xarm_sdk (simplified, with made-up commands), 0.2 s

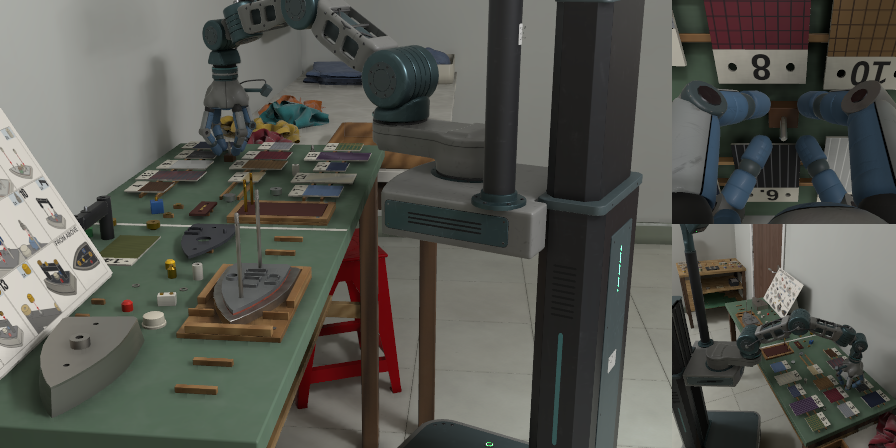R 731 -98 35, 0 0 -100, 35 94 0, 39, tips 0 -29 158, 29 0 157, 0 29 157, -29 0 157. Base. Camera -601 1477 493, 52 -80 -31, -84 -54 -2
arm.set_servo_cartesian([730.9, -97.5, 34.9, 179.7, 0.2, 159.6])
arm.set_gripper_position(208)
arm.move_thumb(0.0, -29.3, 157.7)
arm.move_index(29.2, 0.0, 157.3)
arm.move_middle(0.0, 29.0, 157.3)
arm.move_ring(-29.0, 0.0, 157.2)
base.move(0.0, 0.0, 0.0)

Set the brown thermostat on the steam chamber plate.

arm.set_servo_cartesian([730.8, -98.5, 28.8, 179.7, 0.2, 159.1])
arm.set_gripper_position(210)
arm.move_thumb(0.0, -29.0, 157.8)
arm.move_index(28.9, 0.0, 157.5)
arm.move_middle(0.0, 28.4, 156.8)
arm.move_ring(-28.6, 0.0, 157.5)
